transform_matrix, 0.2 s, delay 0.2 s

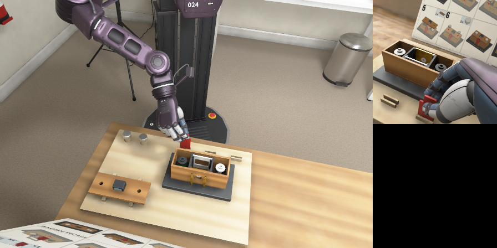R 556 -155 82, 19 45 -87, 92 -40 0, 7, tips 12 29 104, 20 47 106, 5 48 105, -8 34 55, -18 33 50. Camera 1034 -285 649, -66 18 -73, 23 97 4
matrix: 0.347 0.918 0.193 0.556 0.801 -0.397 0.449 -0.155 0.488 -0.001 -0.873 0.082; gripper: 0.007; thumb: 0.012 0.029 0.104; index: 0.020 0.047 0.106; middle: 0.005 0.048 0.105; ring: -0.008 0.034 0.055; little: -0.018 0.033 0.050

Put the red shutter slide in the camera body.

matrix: 0.347 0.917 0.194 0.556 0.801 -0.398 0.448 -0.155 0.488 -0.001 -0.873 0.082; gripper: 0.000; thumb: 0.012 0.034 0.105; index: 0.020 0.042 0.105; middle: 0.005 0.043 0.105; little: -0.017 0.033 0.050
